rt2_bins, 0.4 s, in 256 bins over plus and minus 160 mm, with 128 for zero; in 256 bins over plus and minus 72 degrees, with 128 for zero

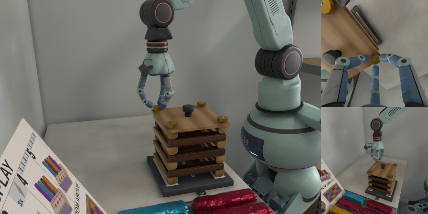R 433 89 202, -1 0 -100, 38 -93 0, 27, tips 0 -21 144, 19 11 145, -17 13 145. Base. Camera 637 850 444, -25 -92 -31, -96 27 0

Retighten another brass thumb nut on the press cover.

0 97 128 148 128 128 164 193 128 125 130 131 130 129 124 129 129 128 128 128
